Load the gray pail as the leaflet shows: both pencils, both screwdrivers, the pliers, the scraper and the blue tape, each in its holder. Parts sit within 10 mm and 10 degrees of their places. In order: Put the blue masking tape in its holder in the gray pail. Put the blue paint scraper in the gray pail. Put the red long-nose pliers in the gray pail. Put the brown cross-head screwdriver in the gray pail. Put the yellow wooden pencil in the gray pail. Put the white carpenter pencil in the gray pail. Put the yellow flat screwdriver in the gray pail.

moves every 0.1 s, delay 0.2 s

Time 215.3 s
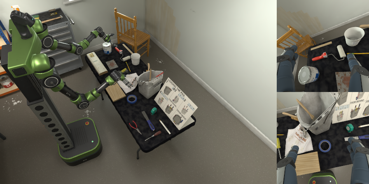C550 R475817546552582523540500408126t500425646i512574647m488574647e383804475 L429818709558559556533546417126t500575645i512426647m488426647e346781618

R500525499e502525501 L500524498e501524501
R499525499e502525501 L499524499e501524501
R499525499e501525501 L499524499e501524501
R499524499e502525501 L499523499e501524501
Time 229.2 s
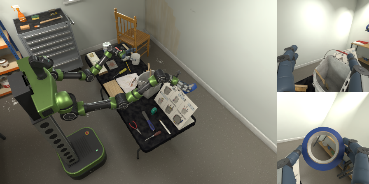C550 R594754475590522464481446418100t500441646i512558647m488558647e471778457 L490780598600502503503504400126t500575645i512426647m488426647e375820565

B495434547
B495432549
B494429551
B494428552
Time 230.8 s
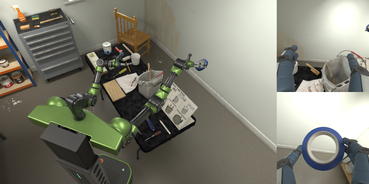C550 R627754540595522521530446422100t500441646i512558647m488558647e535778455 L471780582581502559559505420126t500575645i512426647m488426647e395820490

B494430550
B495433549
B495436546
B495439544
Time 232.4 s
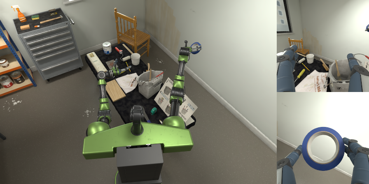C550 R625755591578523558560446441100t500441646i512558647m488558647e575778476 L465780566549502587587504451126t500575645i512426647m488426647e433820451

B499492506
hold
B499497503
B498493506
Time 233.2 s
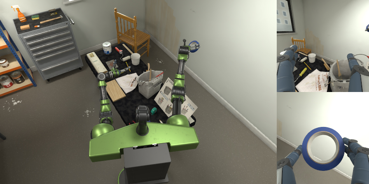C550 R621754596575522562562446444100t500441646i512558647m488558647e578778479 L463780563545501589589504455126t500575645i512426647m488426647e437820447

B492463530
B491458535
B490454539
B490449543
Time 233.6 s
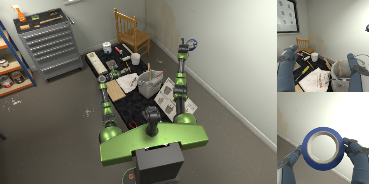C550 R616754604570522568567446449100t500441646i512558647m488558647e583778484 L461780558537502593593504463126t500575645i512426647m488426647e445820440

B490445546
B489441550
B488437553
B487434556
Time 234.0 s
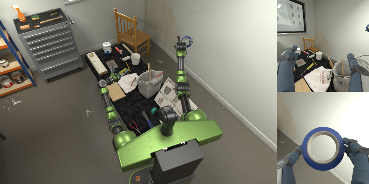C550 R606754615560522577573446458100t500441646i512558647m488558647e589778492 L458780549525502597597504475126t500575645i512426647m488426647e458820430

R501499498 B487431558
B487429560
B487426561
B486425563
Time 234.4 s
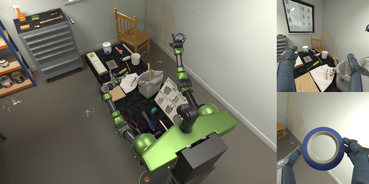C550 R591754627547522585579446471100t500441646i512558647m488558647e594778502 L457780537509501600600504491126t500575645i512426647m488426647e476820420

B486424563
B486424564
B486424564
B486425564
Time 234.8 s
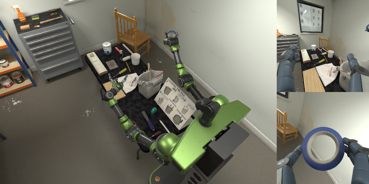C550 R574754638531522592583446486100t500441646i512558647m488558647e599778515 L457780525491502600599504509126t500575645i512426647m488426647e497820413

B487426563
B487427562
B487428560
B487430558
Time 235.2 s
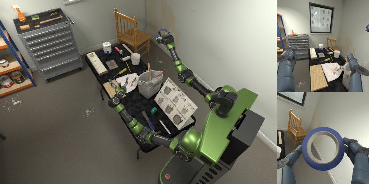C550 R553754644513522597584446501100t500441646i512558647m488558647e600778529 L459780512473502596596504527126t500575645i512426647m488426647e518820409

B487433556
B488437553
B488441550
B489444547
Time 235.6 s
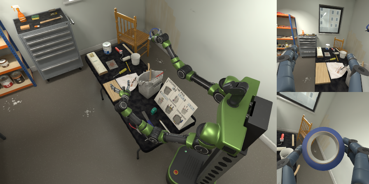C550 R535755648498523597583446515100t500441646i512558647m488558647e600778541 L464780502458502591591505542126t500575645i512426647m488426647e539820410

B490448544
B491453540
B491458535
B492463531
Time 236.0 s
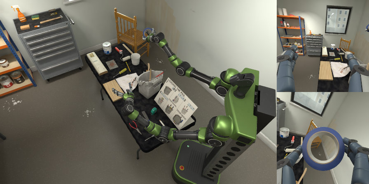C550 R520755648485523596580446525100t500441646i512558647m488558647e598778550 L468780495446502584584505554126t500575645i512426647m488426647e554820412

B493468527
B495474523
B495480517
B497486512
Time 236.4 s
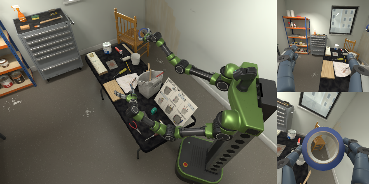C550 R511755647478523595578446531100t500441646i512558647m488558647e597778556 L471780490440502580580505560126t500575645i512426647m488426647e564820415

B498491507
hold
hold
hold
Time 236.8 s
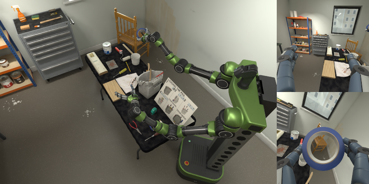C550 R508755646475522594577446533100t500441646i512558647m488558647e596778558 L472780489438502578578504562126t500575645i512426647m488426647e566820416

hold
hold
hold
hold
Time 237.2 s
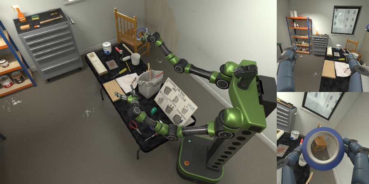C550 R508755646475522594577446533100t500441646i512558647m488558647e596778558 L472780488438502578578504562126t500575645i512426647m488426647e566820416

hold
R508503507503502498500
R515508517506504497500
R524515531509506494500
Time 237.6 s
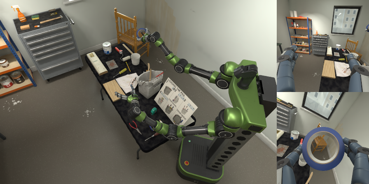C550 R508755647476522595577445532100t500441646i512558647m488558647e596778558 L472780489438502578578504562126t500575645i512426647m488426647e566820416

R530518539512507492500
R536520544515508490500
R539521544517508488500
R539519542519507487500
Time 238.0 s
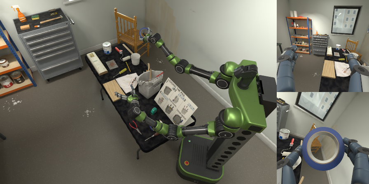C550 R517761659485511598574435519100t500441646i512558647m488558647e600784561 L472780489438502578578504562126t500575645i512426647m488426647e566820416

R538517539519506487500
R535514534519505486500
R533511530519505486500
R529509525519504485500
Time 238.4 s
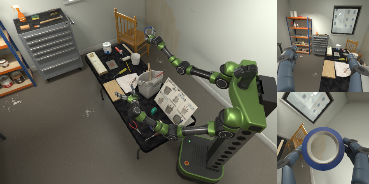C550 R530767674493491599564423498100t500441646i512558647m488558647e605792565 L472780489438502578578504562126t500575645i512426647m488426647e566820416

R527508522518503485500
R524506517518502485500
R521505515518502484500
R518504511518501484500
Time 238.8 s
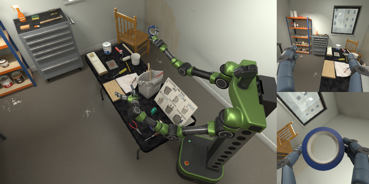C550 R539770683493470595548415477100t500441646i512558647m488558647e610798567 L472780489438502578578504562126t500575645i512426647m488426647e566820416

R515503509517500484500
R513504507517499484500
R510504504517499483500
R508505502517499483500
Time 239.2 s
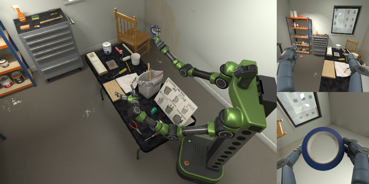C550 R544771687486453587532414459100t500441645i512558647m488558647e615803569 L472780489438502578578504562126t500575645i512426647m488426647e566820416

R506505500516498483500
R503505498516497483500
R502506497516497482500
R500508495516496482500
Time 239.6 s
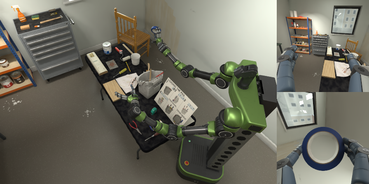C550 R546773688473441576516419443100t500441645i512558647m488558647e619807570 L472780489438502578578504562126t500575645i512426647m488426647e566820416

R499509493515496482500
R498511492515495482500
R497511491514495482500
R495513489514495482500
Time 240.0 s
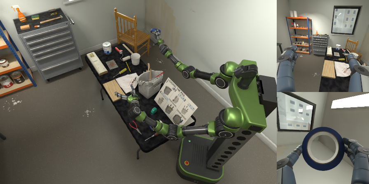C550 R545777686456436563502429429100t500441645i512558647m488558647e622811570 L472780489438502578578504562126t500575645i512426647m488426647e566820416

R495515487514495482500
R495517487514494481500
R494517486514493481500
R494519485514493481500
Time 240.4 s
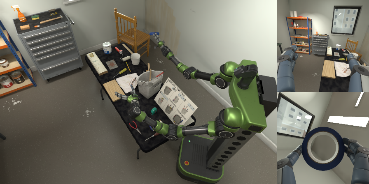C550 R542783683439438549493443418100t500441645i512558647m488558647e625814571 L472780489438502578578504562126t500575645i512426647m488426647e566820416

R494521484513493482500
R495523483513492482500
R495524482513492482500
R496527481513491482500
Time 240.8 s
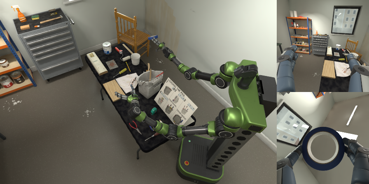C550 R539791678422447534489459410100t500441645i512558647m488558647e629816571 L472780489438502578578504562126t500575645i512426647m488426647e566820416

R497529481512491482500
R497530481512490482500
R498530480512490481500
R499532479512490481500
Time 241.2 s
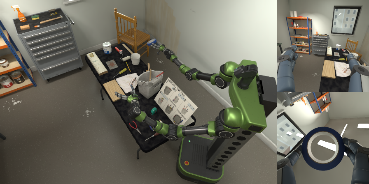C550 R536802672409462518492475404100t500441646i512558647m488558647e632818571 L472780489438502578578504562126t500575645i512426647m488426647e566820416

R501533479511490481500
R502535478511489482500
R503535478510488482500
R505536477510487482500
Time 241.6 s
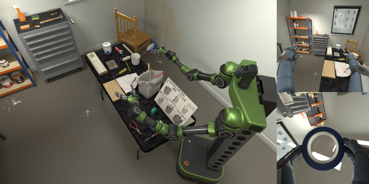C550 R536815665402482502500489401100t500441646i512558647m488558647e634820571 L472780489438502578578504562126t500575645i512426647m488426647e566820416

R507536477510487482500
R509537477509487483500
R510537476509486483500
R512537476509485483500
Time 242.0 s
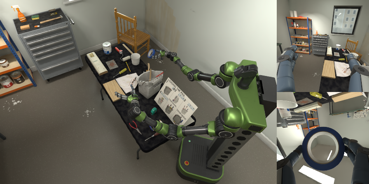C550 R538829658401503486514500401100t500441646i512558647m488558647e637822571 L472780489438502578578504562126t500575645i512426647m488426647e566820416

R514536475509485483500
R516534475508485483500
R517533474507484484500
R518531474507483484500
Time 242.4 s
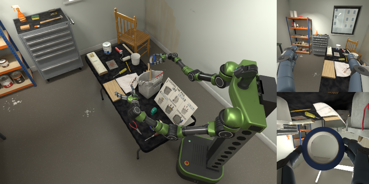C550 R542843649408525471531505405100t500441646i512558647m488558647e639823572 L472780489438502578578504562126t500575645i512426647m488426647e566820416

R519530474507482485500
R520527474506482485500
R521525474506482486500
R519521475505483488500
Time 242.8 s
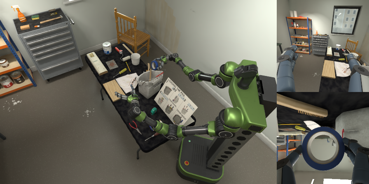C550 R548854640422544456551505414100t500441646i512558647m488558647e640823572 L472780489438502578578504562126t500575645i512426647m488426647e566820416

R516518476504485490500
R506517477502489492500
R497517478502493495500
R491516480501496497500
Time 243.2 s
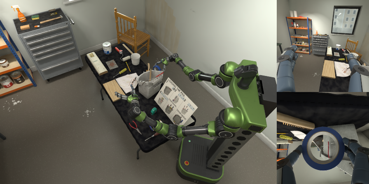C550 R554862632437556446566502425100t500441646i512558647m488558647e640823572 L472780489438502578578504562126t500575645i512426647m488426647e566820416

R491514484
R494508490
hold
R500499498500500500500
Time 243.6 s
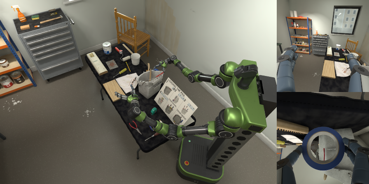C550 R551868627441558444569500427100t500441646i512558647m488558647e638825569 L472780489438502578578504562126t500575645i512426647m488426647e566820416

hold
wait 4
R500497499
Rt500512501i500491501
hold
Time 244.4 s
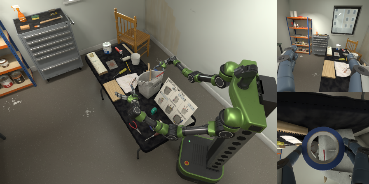C550 R551868627441558444569500427100t500441646i512558647m488558647e638825569 L472780489438502578578504562126t500575645i512426647m488426647e566820416

hold
R494499491
R486500483
R480501476
R478502475499501501500
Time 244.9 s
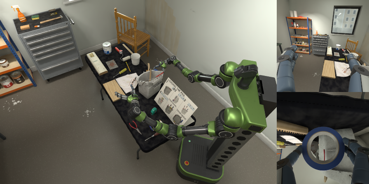C550 R550868626441558444569500427100t500441645i512558647m488558647e637826568 L472780489438502578578504562126t500575645i512426647m488426647e566820416

R479504476
R482506480
R488510486
R494512492
